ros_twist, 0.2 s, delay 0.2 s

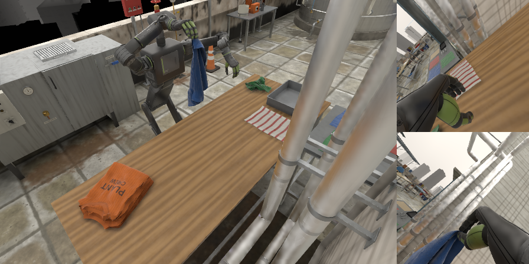R 480 -94 683, 78 -1 -63, 62 18 76, 0, tips 15 42 123, 16 58 126, 4 56 125, -13 50 122, -28 52 109. L 453 274 304, 0 0 -100, -100 5 0, 50, tips 15 -14 124, 21 -79 125, 4 -79 125, -12 -79 122, -27 -81 110. Base. Camera 1357 -908 1113, -54 49 -68, 70 71 -4

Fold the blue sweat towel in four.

right_twist: {linear: {x: -0.002, y: 0.002, z: 0.001}, angular: {x: 0.00, y: 0.00, z: 0.00}}
right_gripper: {position: 0.000}
right_thumb: {thumb_x: 0.000, thumb_y: 0.000, thumb_z: 0.000}
right_index: {index_x: 0.000, index_y: 0.000, index_z: 0.000}
right_middle: {middle_x: 0.000, middle_y: 0.000, middle_z: 0.000}
right_ring: {ring_x: 0.000, ring_y: 0.000, ring_z: 0.000}
right_little: {little_x: 0.000, little_y: 0.000, little_z: 0.000}
left_twist: {linear: {x: -0.001, y: 0.002, z: 0.000}, angular: {x: 0.00, y: 0.00, z: 0.00}}
left_gripper: {position: 0.050}
left_thumb: {thumb_x: 0.000, thumb_y: 0.000, thumb_z: 0.000}
left_index: {index_x: 0.000, index_y: 0.000, index_z: 0.000}
left_middle: {middle_x: 0.000, middle_y: 0.000, middle_z: 0.000}
left_ring: {ring_x: 0.000, ring_y: 0.000, ring_z: 0.000}
left_little: {little_x: 0.000, little_y: 0.000, little_z: 0.000}
cmd_vel: {linear: {x: 0.005, y: -0.057}, angular: {z: 0.00}}
